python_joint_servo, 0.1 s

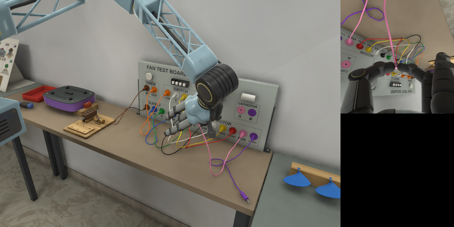R joints 12 68 -59 109 -77 -88 -60, 581 -426 182, 59 29 -75, -49 87 -4, 4, tips 0 -17 159, 30 107 171, 0 10 161, -30 95 177. Torso joints 646. Camera -171 -590 601, 84 29 -45, 34 -94 2
arm.servo_j([0.209, 1.195, -1.026, 1.907, -1.339, -1.531, -1.049])
arm.gripper.move(0.004)
arm.move_thumb(0.000, -0.017, 0.159)
arm.move_index(0.030, 0.107, 0.171)
arm.move_middle(0.000, 0.010, 0.161)
arm.move_ring(-0.030, 0.095, 0.177)
torso.move(0.646)

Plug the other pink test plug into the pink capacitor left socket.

arm.servo_j([0.209, 1.181, -1.023, 1.932, -1.221, -1.444, -1.005])
arm.gripper.move(0.000)
arm.move_thumb(0.000, 0.003, 0.145)
arm.move_middle(0.000, -0.022, 0.136)
